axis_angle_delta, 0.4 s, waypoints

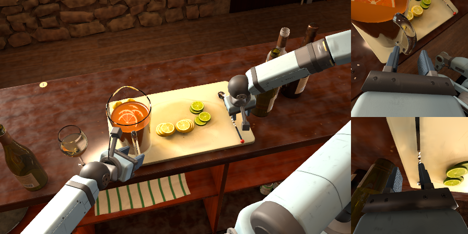R 580 -23 1072, 17 -19 -97, -1 98 -19, 40. L 441 377 1143, 59 -57 -57, -70 -71 0, 44. Camera -114 349 1984, 62 -12 -77, -22 -97 -3

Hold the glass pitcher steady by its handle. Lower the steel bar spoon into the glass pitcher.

right position: -3.7 1.0 -2.4; gripper: 2.8
left position: 2.1 -2.3 -2.1; rotation: -0.03 0.02 1.00 0.4; gripper: 0.4
